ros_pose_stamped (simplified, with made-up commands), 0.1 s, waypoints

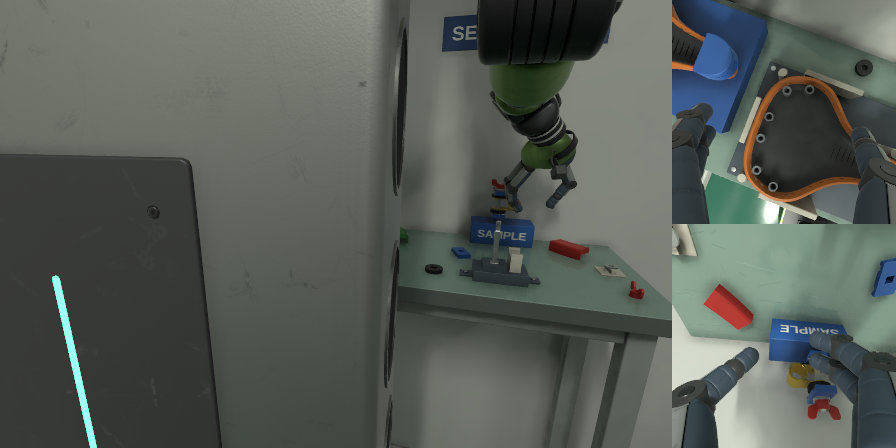R 537 -360 114, 39 -1 -92, -11 99 -5, 48, tips 0 -33 145, 12 32 146, -12 32 147. L 518 383 146, 39 13 -91, 20 -98 -5, 126, tips 0 75 145, 12 -74 147, -12 -74 147. Base. Camera -285 -133 285, 94 21 -28, 22 -98 0
right_pose: {position: {x: 0.5368, y: -0.3601, z: 0.1138}, orientation: {x: -0.058, y: 0.978, z: -0.015, w: 0.199}}
right_gripper: {position: 0.0476}
right_thumb: {thumb_x: 0.0000, thumb_y: -0.0329, thumb_z: 0.1452}
right_index: {index_x: 0.0115, index_y: 0.0318, index_z: 0.1461}
right_middle: {middle_x: -0.0115, middle_y: 0.0316, middle_z: 0.1467}
left_pose: {position: {x: 0.5181, y: 0.3826, z: 0.1456}, orientation: {x: -0.973, y: -0.092, z: -0.207, w: 0.045}}
left_gripper: {position: 0.1261}
left_thumb: {thumb_x: 0.0000, thumb_y: 0.0752, thumb_z: 0.1454}
left_index: {index_x: 0.0115, index_y: -0.0741, index_z: 0.1465}
left_middle: {middle_x: -0.0115, middle_y: -0.0741, middle_z: 0.1465}
base: {forward: 0.0000, left: 0.0000, turn_left: 0.000}

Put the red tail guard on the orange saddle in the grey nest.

right_pose: {position: {x: 0.5381, y: -0.3846, z: 0.1136}, orientation: {x: -0.128, y: 0.972, z: -0.029, w: 0.196}}
right_gripper: {position: 0.0479}
right_thumb: {thumb_x: 0.0000, thumb_y: -0.0330, thumb_z: 0.1451}
right_index: {index_x: 0.0115, index_y: 0.0321, index_z: 0.1461}
right_middle: {middle_x: -0.0115, middle_y: 0.0314, middle_z: 0.1467}
left_pose: {position: {x: 0.5181, y: 0.3833, z: 0.1453}, orientation: {x: -0.973, y: -0.092, z: -0.207, w: 0.045}}
base: {forward: -0.0001, left: -0.0002, turn_left: 0.000}
